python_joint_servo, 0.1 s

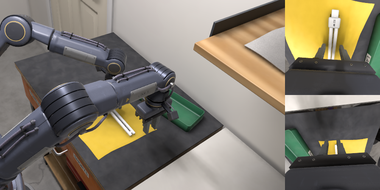R joints 10 36 11 70 -27 76 -81, 561 -294 97, 0 0 -100, -100 5 0, 26. L joints -28 66 11 52 -28 76 -49, 552 -103 33, 0 0 -100, 100 -5 0, 44. Torso joints 404. Camera 76 -701 832, 53 50 -68, 75 -65 10
right.servo_j([0.172, 0.637, 0.193, 1.214, -0.476, 1.322, -1.409])
right.gripper.move(0.026)
left.servo_j([-0.494, 1.158, 0.200, 0.905, -0.484, 1.325, -0.855])
left.gripper.move(0.044)
torso.move(0.404)

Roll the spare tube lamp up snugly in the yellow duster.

right.servo_j([0.138, 0.705, 0.189, 1.153, -0.485, 1.324, -1.382])
left.servo_j([-0.489, 1.143, 0.203, 0.859, -0.479, 1.381, -0.885])
left.gripper.move(0.025)
